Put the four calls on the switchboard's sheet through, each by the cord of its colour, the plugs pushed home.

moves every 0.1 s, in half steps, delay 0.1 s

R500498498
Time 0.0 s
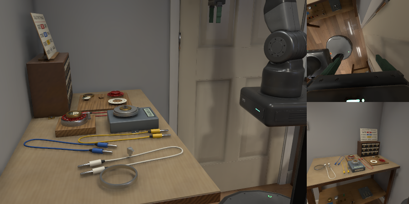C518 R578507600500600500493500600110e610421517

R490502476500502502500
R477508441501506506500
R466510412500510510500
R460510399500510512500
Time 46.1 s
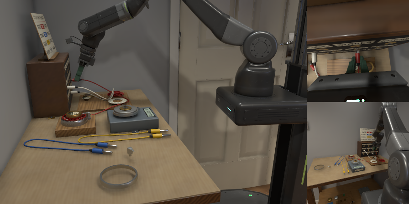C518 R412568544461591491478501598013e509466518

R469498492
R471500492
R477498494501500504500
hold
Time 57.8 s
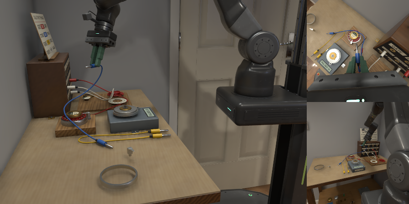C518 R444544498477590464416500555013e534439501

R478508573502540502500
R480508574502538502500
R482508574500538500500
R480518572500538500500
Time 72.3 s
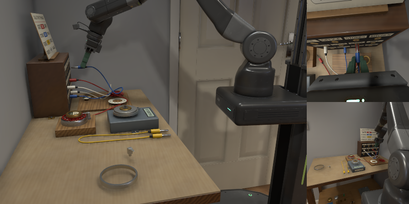C518 R419553547459591490477500597013e519455518

R500498498
hold
hold
hold
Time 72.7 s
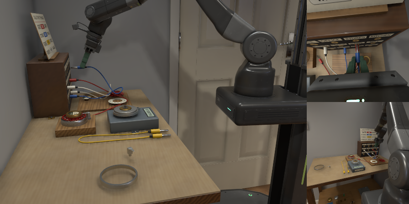C518 R419553547459591491478500598013e518455518

hold
hold
R503498496
hold
R503496496
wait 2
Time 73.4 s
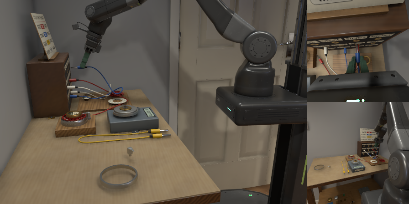C518 R419553546459591491478500598013e518455518

hold
R496500497499498504500
R489500496499498506500
R487500495
R489498496500500502500
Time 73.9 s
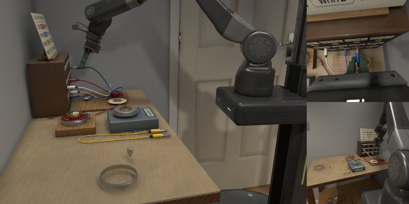C518 R418554546457590490477500597013e518455518

R487498495
R485498495
R481498494
R477498492
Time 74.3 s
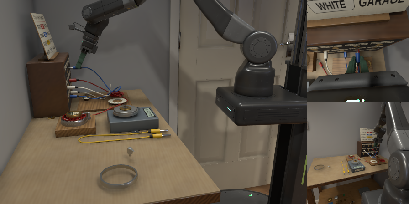C518 R414554545457589489477500597013e516457518

R469498490
R465498489
R463500489
R463500489
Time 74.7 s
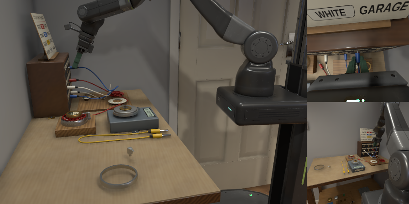C518 R411553544458590490477501597013e513461518

R471500492
hold
hold
R489500496
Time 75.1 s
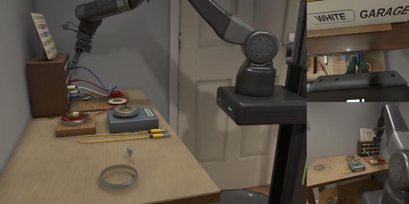C518 R409553544460591490477501597013e511463517

R500500498500500508517
R504500499
hold
R501500496497500504500
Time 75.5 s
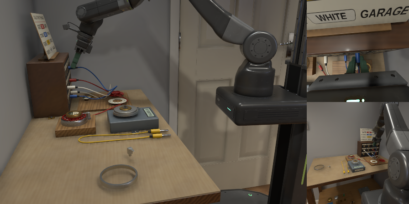C518 R409553544458590490477499597013e513461517

hold
hold
hold
hold
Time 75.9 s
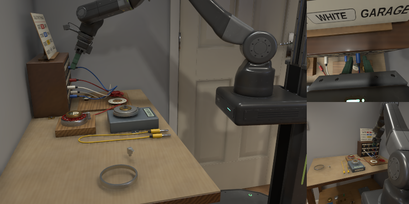C518 R409554544457590489477500597030e513461517

hold
hold
R514476501
R529454497500498500500
R547446476500490500500
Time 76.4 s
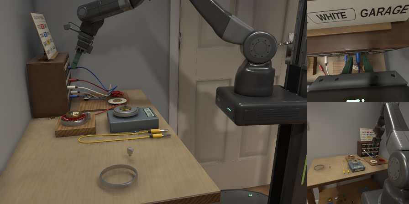C518 R410552544457589489477500597030e514460517

R558458452500484500500
R564490439502476498500
R565526435503470496500
R557550434501470496500
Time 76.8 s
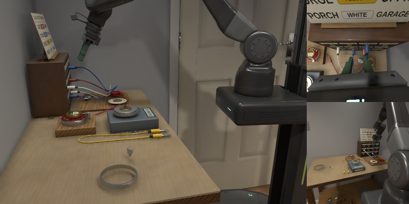C518 R422544536458589485466500594030e523449514

R548558430500472498500
R537556424500474498500
R528552418500476500500
R522550415500478500500
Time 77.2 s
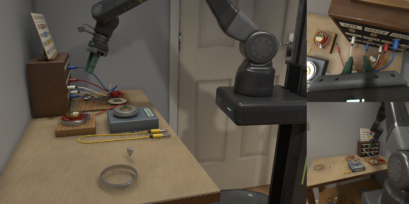C518 R432556521464590478447500585030e524447509

R522552417500480500500
R523552421500484498500
R524550429500488498500
R520540447500492500500
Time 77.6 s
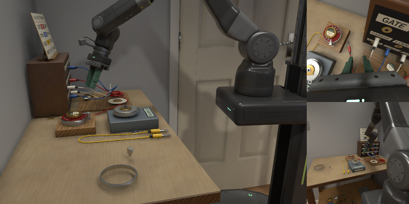C518 R436568503468591473435500576030e521450502

R513528466500494500500
R507514483
R503504493
hold
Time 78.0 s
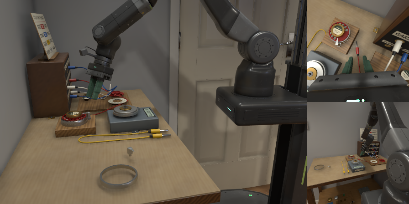C518 R439575495469591471432500573030e519452498

hold
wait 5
R502500500
hold
hold
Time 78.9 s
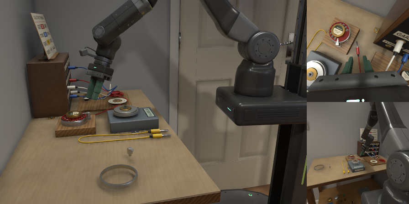C518 R439575494469591471432500573030e519452498

hold
R496518497500498502496
R489536492500496502500
R486544489
R488540488500498500500
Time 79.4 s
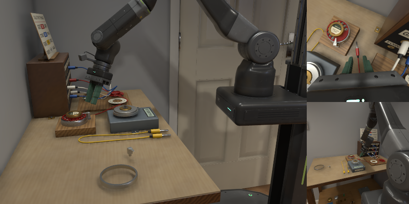C518 R437580493469591471430500572030e516455498

R490536488
R490534488
R490532488
R492528490
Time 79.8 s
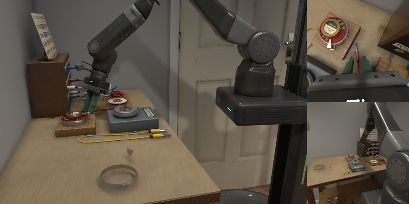C518 R435588491470591470430500571026e511461496

R497516495
R500504498
hold
R502498500500500500474
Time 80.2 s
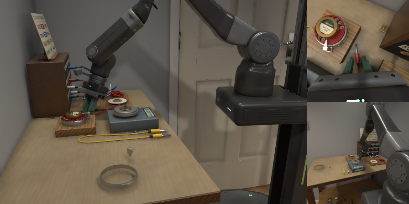C518 R434592489470591470430500572026e509464495

hold
hold
hold
hold
hold
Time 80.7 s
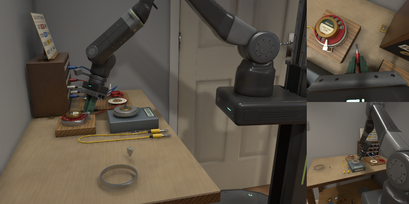C518 R434592490470591470430500571013e509465496

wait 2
R508472501500506500500
R521448508500514500500
R554450518500514500500
R586472529500510500500
R602482533500508500500
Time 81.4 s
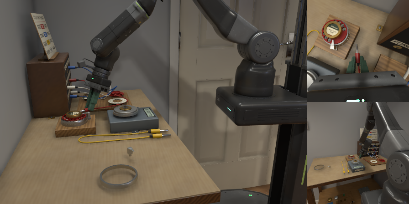C518 R439584491468591473435500576013e515457496

R604484534500508500500
R601480537500510500500
R593472544500510500500
R574452553500512498500
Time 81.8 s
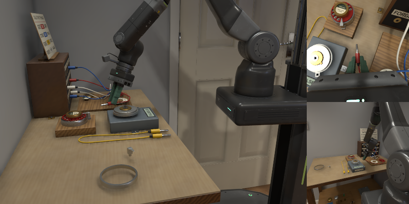C518 R461580499465590475441499581013e526445500

R552432561500516498500
R529418564500516500500
R512412563500516500500
R503408562500516498500
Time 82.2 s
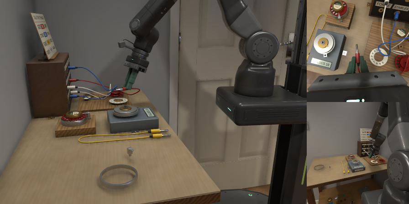C518 R472567512463590479450500586013e541434506

R495406556500516500500
R488402551500516500500
R482400541500516500500
R473400534502516500500
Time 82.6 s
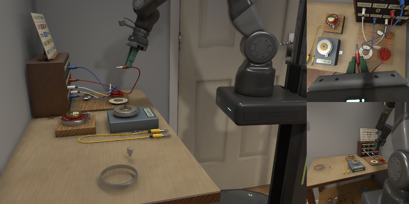C518 R472547524461590483460500592013e555427508

R463402522500516500500
R444418506500514500500
R425440488500512500500
R415482468500510500500
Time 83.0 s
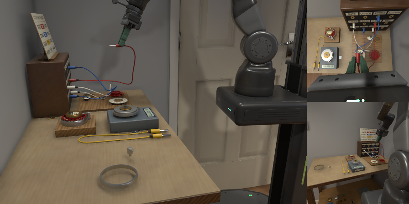C518 R463526529459591488471500596013e561425506

R413518455500506502500
R420548450500504502500
R433564455
R458584466
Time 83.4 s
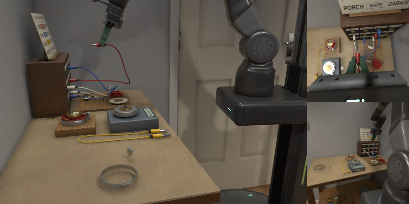C518 R445528521459591490477500597013e547431504

R476594475
R471584480500502502500
R459564482
R456540486
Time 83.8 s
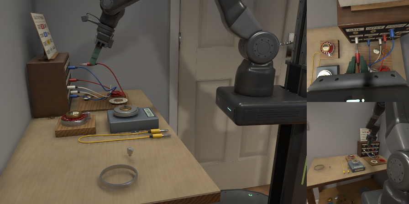C518 R436547515459590490478500597013e534439502

R461520491
R476508496
R491502496
hold
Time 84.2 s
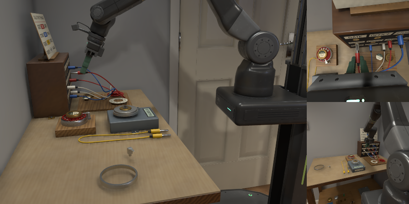C518 R428553513459590490478500598013e526445501

hold
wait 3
R498498500
R492500499500500498500
R488500498
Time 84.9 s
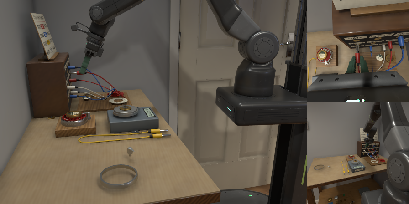C518 R427553512458590490478500598013e525446501

R486498497
R485498495
R483498495
R476498496
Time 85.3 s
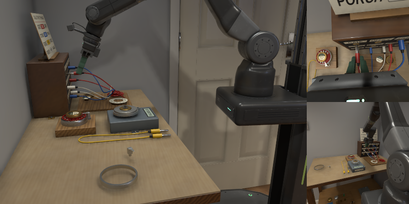C518 R424553512459591490478501597013e523448500

R474500495
R473498493
R469498492
R463498493
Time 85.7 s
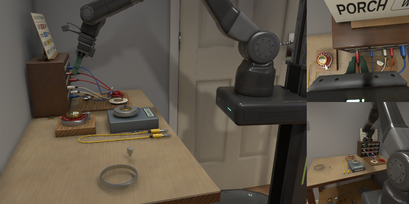C518 R420554511461591490478501597013e520451500

R461498493
R472498495
hold
hold
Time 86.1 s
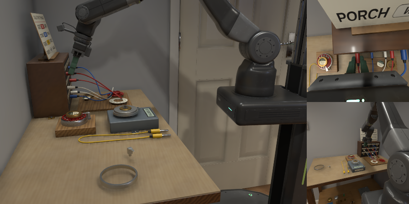C518 R417553510463592490478501597013e517454500

R488498500
R500500502500500510517
R504498503
hold
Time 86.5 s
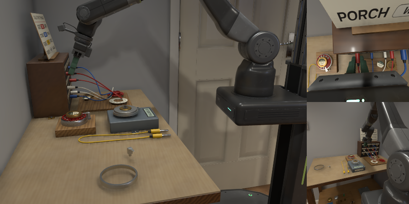C518 R417553510460591491477500597013e518452499

hold
hold
hold
hold
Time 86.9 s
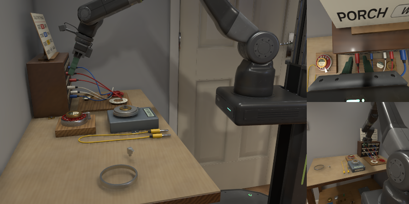C518 R417553510459591490478500597030e519452500

hold
R516474503
R533450506500496500500
R553440508500482500500
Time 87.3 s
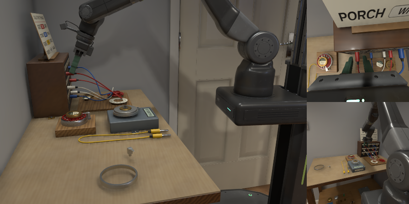C518 R419550511459591490477500597030e520450500

R566452506500470500500
R558472495500464500500
R542494482500462498500
R530508471500462498500
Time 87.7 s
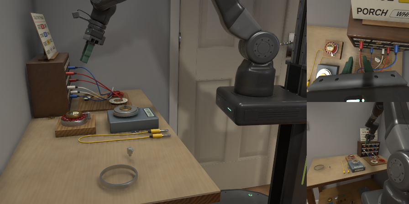C518 R431542510462590481456500590030e531441502

R528510471500462500500
R528510471500462500500
R528510471500462500500
R528510471500462500500
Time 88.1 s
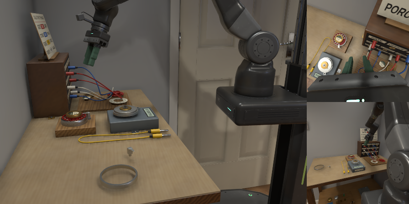C518 R437544504469591472433500574030e532441502

R528510471500462500500
R528512471500464500500
R528512471500464500500
R530510471500462498500
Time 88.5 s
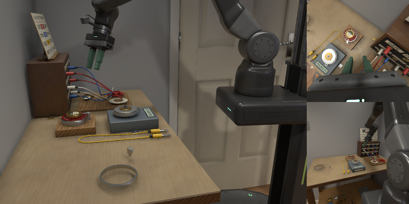C518 R443547497479591464413499549030e531441502

R530510473500462498500
R527510475500462500500
R530510473498462500500
R530510473498462500500
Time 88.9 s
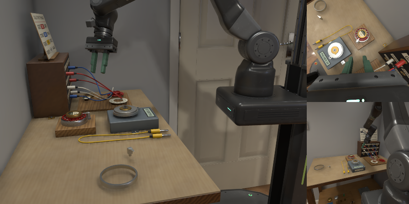C518 R448550492489591460403500526030e530442501

R530510473500464500500
R530510473500464500500
R530510473500462500500
R527512475500462500500
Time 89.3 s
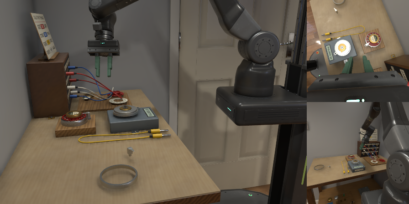C518 R454552486501591458400500498030e528443498

R529512475500462500500
R529510475500462500500
R529510477500464500500
R529510475500464500500
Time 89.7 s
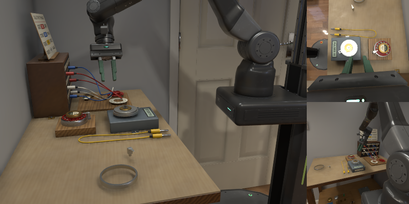C518 R460555481513591460405500470030e527445495

R529510477500462500500
R529510477500462500500
R529512477500462500500
R529510477500462500500
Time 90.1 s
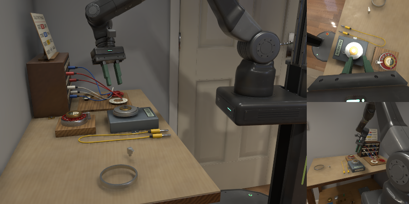C518 R466557476523591465417500445030e526446491

R527510477500464500500
R527510477500464500500
R529512477500462500500
R529512477500462500500
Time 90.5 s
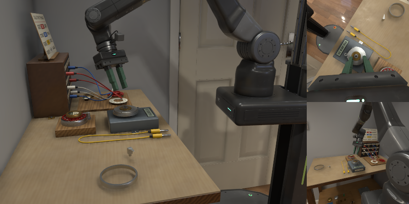C518 R471560471532591473435500424030e525447486

R526510479500462500500
R526510479500464500500
R526510479500464500500
R526510479500462500500
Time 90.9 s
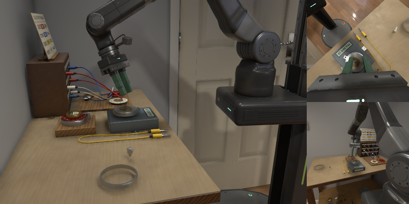C518 R477563466538591483459500409030e525448480

R526510479500462500500
R529514477500462500500
R532520473500464500500
R539530465500464500500
